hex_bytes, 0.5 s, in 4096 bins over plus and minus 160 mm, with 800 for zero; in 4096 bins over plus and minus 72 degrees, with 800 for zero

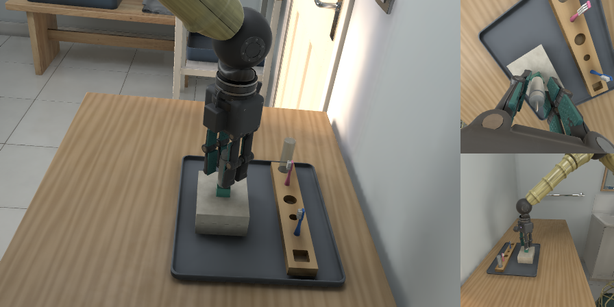R 40 474 640, 0 100 0, 70 0 -72, 33. Base. Camera 582, 6 57 82, 99 -10 0

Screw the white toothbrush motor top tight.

80C8068108037FD38FB52800800800
